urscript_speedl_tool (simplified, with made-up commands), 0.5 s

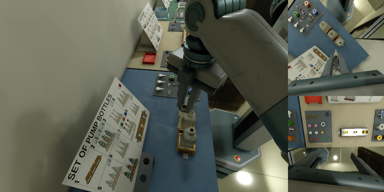R 412 385 1045, 0 100 0, 36 0 93, 128. L 103 346 243, -1 100 -1, 66 0 -75, 20. Base. Camera 662, -5 77 64, 100 7 0

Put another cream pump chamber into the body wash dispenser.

right: speedl(in_tool([0.000, 0.001, 0.000, 0.00, 0.00, 0.00]), a=5)
right: rq_move(0)
left: speedl(in_tool([0.172, -0.023, 0.019, 0.00, 0.00, 0.00]), a=5)
left: rq_move(255)
set_base([0.000, 0.000, 0.000])
